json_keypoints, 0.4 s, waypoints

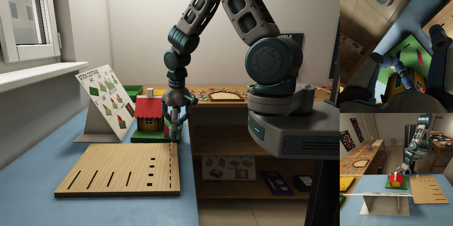R 424 -133 69, 3 -24 -97, 100 -4 4, 0, tips 0 -7 156, 98 0 155, 0 7 156, -97 0 156. Base. Camera 376 774 382, 8 -95 -29, -100 -8 -1
{"arm": {"points": [420.2, -103.9, 185.4, 414.3, -132.6, 68.6, 434.3, -133.3, 69.5], "thumb": [0.0, -7.4, 155.7], "index": [97.5, 0.0, 155.2], "middle": [0.0, 7.4, 156.0], "ring": [-97.2, 0.0, 156.1]}, "base": [0.0, 0.0, 0.000]}

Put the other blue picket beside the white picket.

{"arm": {"points": [419.0, -103.8, 183.1, 414.7, -132.6, 66.3, 434.6, -133.3, 67.4], "thumb": [0.0, 3.8, 149.3], "index": [97.6, 0.0, 155.1], "middle": [0.0, -10.2, 145.2], "ring": [-97.6, 0.0, 156.0]}}
